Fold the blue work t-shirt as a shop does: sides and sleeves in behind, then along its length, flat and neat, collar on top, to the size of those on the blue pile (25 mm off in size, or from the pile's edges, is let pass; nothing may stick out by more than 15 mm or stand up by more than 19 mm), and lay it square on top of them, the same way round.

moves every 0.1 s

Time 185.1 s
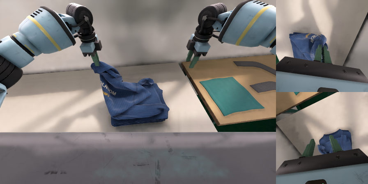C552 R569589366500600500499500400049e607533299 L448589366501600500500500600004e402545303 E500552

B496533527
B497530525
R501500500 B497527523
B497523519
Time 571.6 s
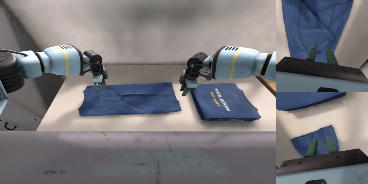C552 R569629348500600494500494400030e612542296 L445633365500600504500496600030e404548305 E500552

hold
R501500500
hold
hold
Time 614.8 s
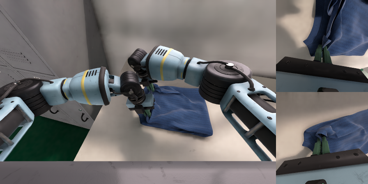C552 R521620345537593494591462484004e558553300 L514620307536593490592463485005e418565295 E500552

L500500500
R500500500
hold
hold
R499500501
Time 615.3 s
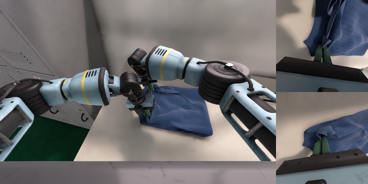C552 R520620346537593494591463484004e558553300 L514620307536593490591463485005e418565295 E500552

hold
hold
hold
R496501502 L497500501500499500500
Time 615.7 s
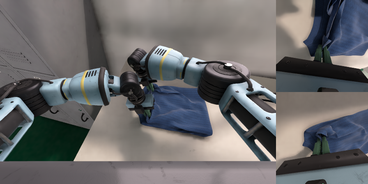C552 R520620346537593494591463484004e557553300 L514620307536593490591463485005e418565295 E500552

R492501503500499499500 L493501501499498500500
R490501503501498499500 L491501502
R490501503 L491501501499499500500
R491501503501498500500 L493501501
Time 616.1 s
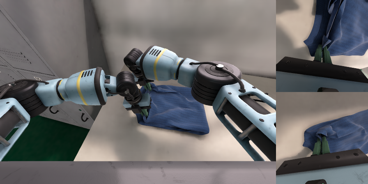C552 R516621347538592495591462485004e552554300 L510621308536593490592463487005e415565294 E500552

R491502503501498500500 L493502501500499500500
R493503502 L494503501500499500500
R496505501 L496504501
R499504501 L498504501
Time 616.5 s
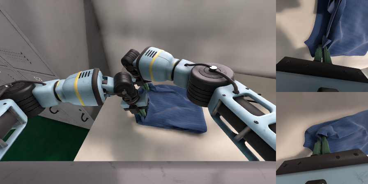C552 R514622348538592497591462486005e548554299 L508622308537593490592462488005e413566294 E500552

hold
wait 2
R500500500
hold
hold
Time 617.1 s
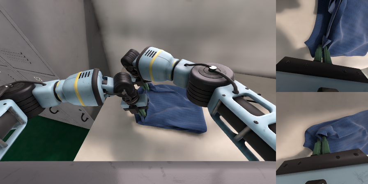C552 R513622348538592497591462486005e548554299 L508622308537593490592462488005e413566293 E500552

hold
R499502500500499501515 L500500500500500501515
R499503500501499502513 L500500500500499502513
L500499501500500502500
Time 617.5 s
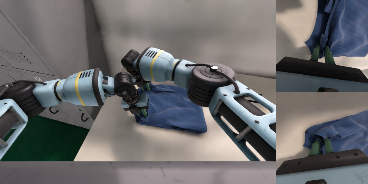C552 R513622348537593498592463487017e549554299 L508622308535593491593464489018e413566294 E500552

R500500501500500502509 L500498501500500502508
R499499501500500502500 L500498500501500502500
R499498501501500502509 L499499500501500502507
R497496501501500502500 L497496501500500502500
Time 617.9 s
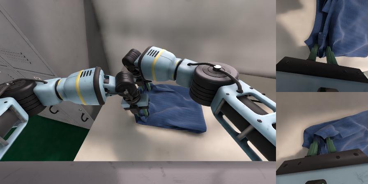C552 R513622348535594498593465487027e551554299 L508622308532594491594467488028e414564294 E500552

R494493502502500502500 L494492501500500502500
R493491503502500502500 L493490501501500503500
R493491503502499502503 L493491501501500503500
R494490503502499503500 L494491501501500503500
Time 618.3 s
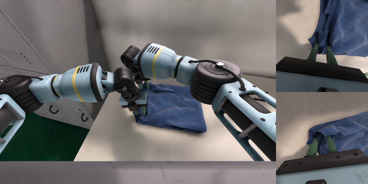C552 R510618349531595501594469487030e551552300 L504617309528596492595471488028e413561295 E500552

R495490503502500503500 L495490501501500503503
R499485502503500503500 L498485500501500503500
R503480501503500503500 L502480498500500503500
R506477502502500503500 L505478496500500503500
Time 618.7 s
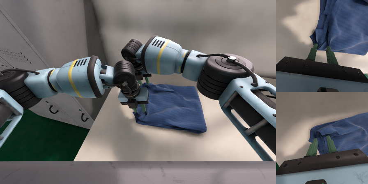C552 R510610350527596505596474485030e555548301 L504610309524597493596475488031e414557296 E500552

R506478501502499502500 L506478496501500503500
R505478501502499502500 L505477497501500503500
R504479501502500502500 L504479497501500503500
R503487501 L502487498
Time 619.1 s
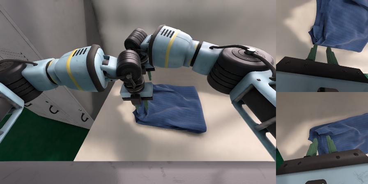C552 R512601351524597508596477485030e561543301 L506601307520598495597480488031e418551298 E500552

hold
hold
hold
R505505494498500503500 L507505501500501501493
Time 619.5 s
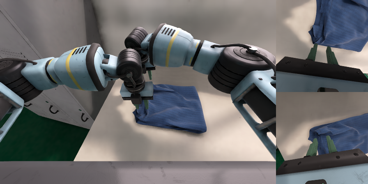C552 R512601351524597508596478486030e562543301 L506601307520598495597480488030e418550298 E500552

R510509489496500505500 L513511501500502502486
R514512488495501505500 L516514501500502502500
R512511488495501505503 L515513502501502502494
R511511487495501505500 L514513502501501502500
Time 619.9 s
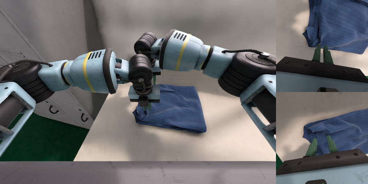C552 R517606345516599501598484486033e571546301 L513606308516599495597483484011e426552299 E500552

R511511487495501505500 L514513501501501502496
R512511488495501505500 L515513501501501502500
R511512488496501504500 L515512502501501502500
R507514492497501503500 L509513502
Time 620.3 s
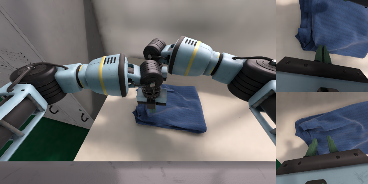C552 R522611340509599495598490485033e579550299 L519612309513599496598486483003e434554300 E500552

R502516496499500501500 L502514501
R500516499 L499514500
R499516499 L500514501
R500516498 L501514501
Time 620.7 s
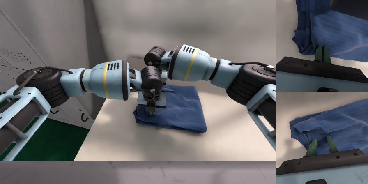C552 R522618339509599494598490485033e580554298 L519618309513599496598486483003e435558299 E500552

R500515499 L500514500
R500509504501500500500 L496509499
R499503508502500499500 L492503498
R499500510503500499500 L490500498
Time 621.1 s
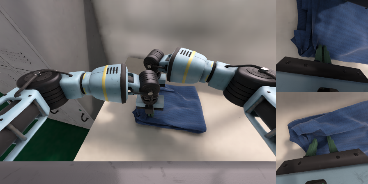C552 R522621341510599496598490485033e579556298 L517621308513599496598486483003e434560299 E500552

R499500511503499499500 L490500498500499500500
R500501511503499499500 L490500497
R500501511503500499500 L491500497
R499500510503500500500 L491500497
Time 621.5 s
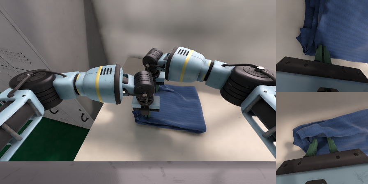C552 R522621346511599500598489485033e577555299 L513621307513599496598486484003e429559299 E500552

R499500511504499500500 L491501498
R500500511504499499500 L490501498500499500500
R500501511503500499500 L490501497
R499501511503500499500 L490500497
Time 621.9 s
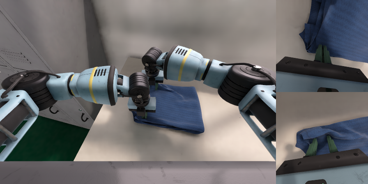C552 R522622350512599505598489485033e575555299 L509621306514599497598486485003e425560298 E500552

R499500510503500499500 L491500498
R500500511503500499500 L491500497
R500501511503499499500 L490501497499499501500
R499501511503499499500 L490501498
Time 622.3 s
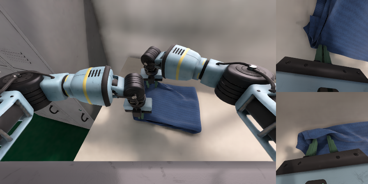C552 R521622354513599509598488486033e572555300 L505621305513599496598486485003e421559297 E500552

R499500511504500499500 L491501498
R500500511504500499500 L491500497
R499500510503500499503 L491499497500499500510
R497495507 L493494498
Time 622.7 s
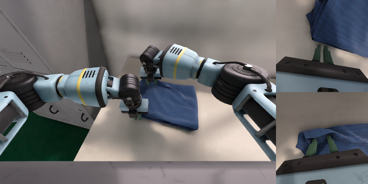C552 R521621359514598514598488485036e569554300 L501621304513599496598487486013e417559297 E500552

R496489504501499500504 L496488500500499500511
R495485503 L498485500
R495485502500499500500 L498485499500499500509
R494485502 L497485499e496489501
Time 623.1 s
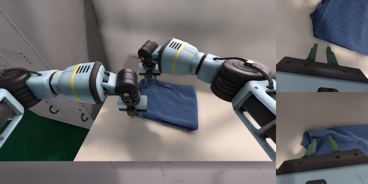C552 R519615360514598514598488487039e568551300 L500615304513599496598486488030e415556297 E500552

R494485501499499500505 L497485499500500500506
R492485499 L500486500
R490486496500500500503 L503487500500500500507
R488487494 L504486500
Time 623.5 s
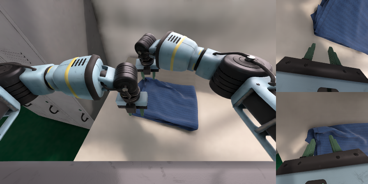C552 R515609359514598514598488487047e565548301 L500609303513599496598486488043e415552297 E500552

R488487494500500500504 L503486500499500500507
R489487494 L503487501
R490488495 L503488501500500500500
R493492497 L502492501
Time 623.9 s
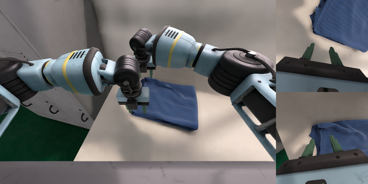C552 R510604357514598514598488487051e563546301 L501603304513599496598486488050e416550298 E500552

hold
hold
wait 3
R501500499
hold
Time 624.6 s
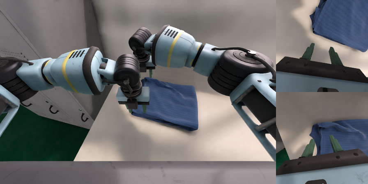C552 R510603357514598514598488487051e563545301 L501603304513599496598486488050e416549298 E500552

hold
hold
R503505499501501500496 L497505505500501500500
R508510498501502501492 L494510510501502500500
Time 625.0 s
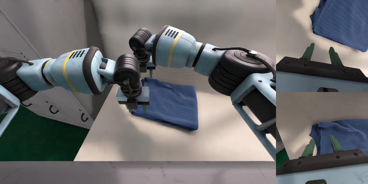C552 R511604357514598514598488487049e564546301 L501604305513599496598486487050e416550298 E500552

R510512498500502501500 L492512513501503500500
R510511498500502501496 L492511513501503500500
R509511498501502501500 L492511513501503500500
R509512498501502502496 L492511513500503500500
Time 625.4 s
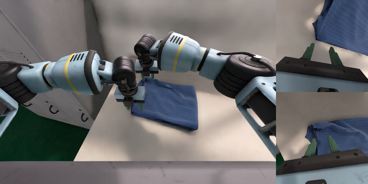C552 R515609356513598515598489484039e569548301 L497609310513599497598487483050e414552297 E500552

R509512498501503502500 L492511513500503499500
R509511498 L493512511501504499500
R506510499500502501500 L495512507501503500500
R502510500 L498512503
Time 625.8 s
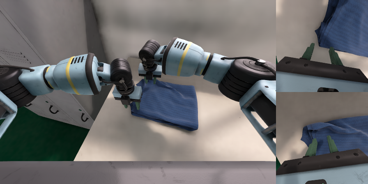C552 R519614355511598515598492480035e573551300 L494614315514599497596486478050e412554296 E500552

R500509500500501500500 L500511501500501500500
R500508500500501500500 L500511500
R500509500 L500511500500501500500
R500509500500501500500 L500512499
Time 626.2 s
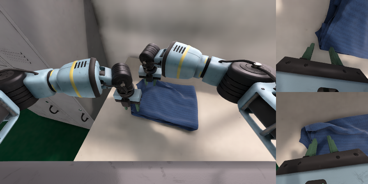C552 R519618355511598515597492479035e573553300 L494619315514599496596486476050e412557296 E500552

R500509500 L500512500500501500500
R500508500500501500500 L500511500500501500500
R500505500 L500506500501501500500
L500502500
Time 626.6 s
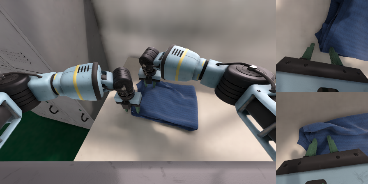C552 R519621355512598515597492477035e572555300 L494623315513599496596486475050e413559295 E500552

L500500500500500500500
hold
hold
R500501504502501500500 L500501500
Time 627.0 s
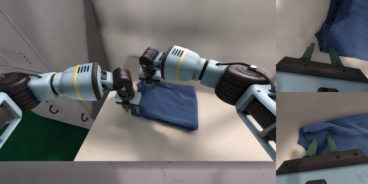C552 R519621355511598515597492477034e572555300 L494623315513599496596486475050e413559295 E500552

R501501509
R501501511502500500500
R500500511503500499500
R500500511503500499500
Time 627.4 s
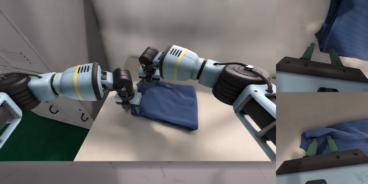C552 R519621360512597519597492476034e570555300 L494623315513599496596486475050e413559295 E500552

R501500511503500499500
R501501511503500499500
R501501511503500500500
R501501511503499500500
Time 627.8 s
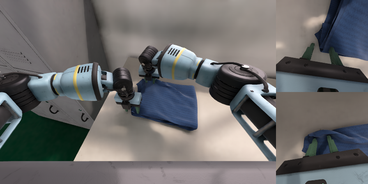C552 R519621364513597523597493476034e568555300 L494623315513599496596486475050e413559295 E500552

R501501512503499499500
R501501512502500499500
R501501511502500499500
R500501511503500499500
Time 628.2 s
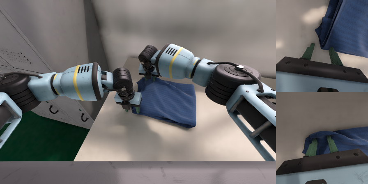C552 R519622369514596526597492477034e565555300 L494623315513599496596486475050e413559295 E500552

R501501511503500499500
R501501511503500499500
R501501512503500500500 L500500501
R501501512503500500500
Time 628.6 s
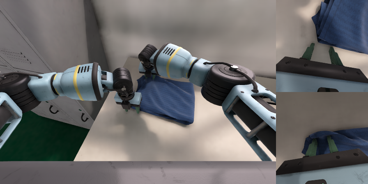C552 R520622373515594529597492476034e562555300 L494623315513599496596486475050e413559295 E500552

R500500510502500499503
R497495506 L500500500
R496489502501500499504
R495485500
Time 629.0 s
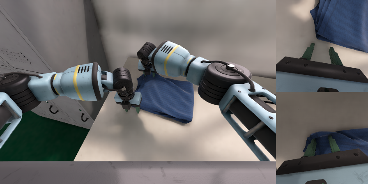C552 R519619376516594531597492476041e559554300 L494623315513599496596486475050e413559295 E500552

R495484500500500499504
R494485500
R494486499499500500504
R493491495497501500500
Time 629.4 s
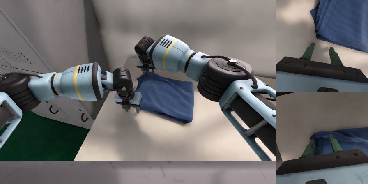C552 R517613376516594531597491476049e557551300 L494623315513599496596486475050e413559295 E500552

R491496490495502500505
R489499488495502501500
R489498488495501501504
R490499487494501500500
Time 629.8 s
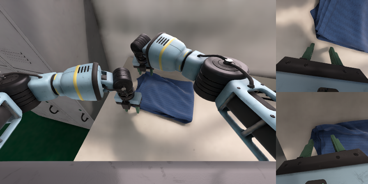C552 R512611371516596524596490475058e554550300 L494623315513599496596486475050e413559295 E500552

R489499487494502500505
R489499487494502501500
R491499489495501501500
R494499493497501500500
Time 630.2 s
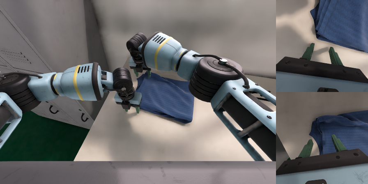C552 R508611366516598515596488473063e550550300 L494623315513599496596486475050e413559295 E500552

hold
hold
hold
R503500500500499501496 L501491500500500501497
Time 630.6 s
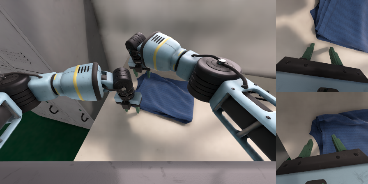C552 R507611365516598514595488473063e549550299 L494623315513599496596486475050e413559295 E500552

R505500499500499502492 L502482500500500502500
R506500498500500503500 L503477499500501502500
R506500498500500503493 L503480499500501502495
R509501498500500503500 L508488505501501503500
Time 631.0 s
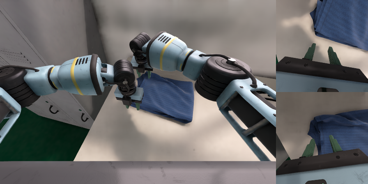C552 R510611365512598514596492474048e555550300 L496614315510599497596489474042e414555297 E500552

R512503498499500504494 L514496511501501504497
R515503497499500505500 L518499514501501505500
R515503497500500504494 L518500514501501505497
R514503497500501504500 L517500514502502504500
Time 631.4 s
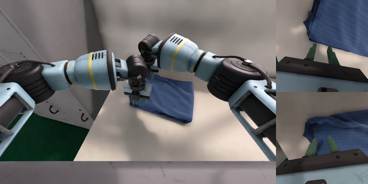C552 R516612363506599514596498473036e565551301 L503614321503600498596496472036e425553299 E500552

R513503497499501504500 L515501513502502504500
R509506498 L510505508
R505511499500500501500 L505509502500501501500
R502513499500501500500 L502511500
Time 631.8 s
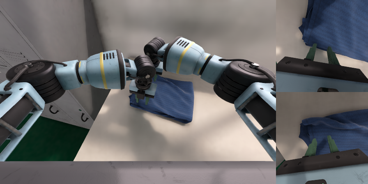C552 R520616363503599513596501472036e571553300 L507616324500600499595500470036e433553300 E500552

R502513500 L502511499
R502512500 L502512499500501500500
R503512499 L501511500
R502508499500501500500 L501506500
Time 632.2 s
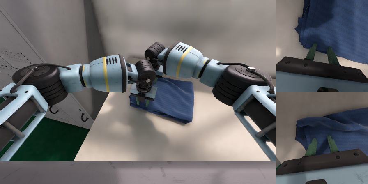C552 R521621362504599513596500472036e571556299 L507621323500600499595500469036e434555300 E500552

hold
hold
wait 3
L500501500
R500501500
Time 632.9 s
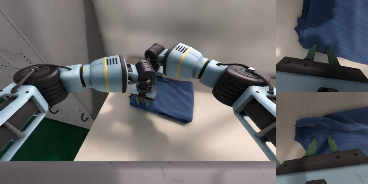C552 R521621362504599513596500471036e571556299 L508621323500600499595500469036e434556300 E500552

L500501500
R501502501 L500501500
R500502501
R500502500 L500501500
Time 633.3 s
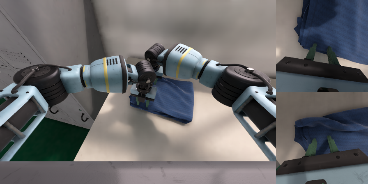C552 R521622363504599513596500471036e571557299 L508622323500600499595500469036e434556300 E500552

L500501500
hold
R501501497 L501501497
R502502494 L502501493
R503502492 L503501491
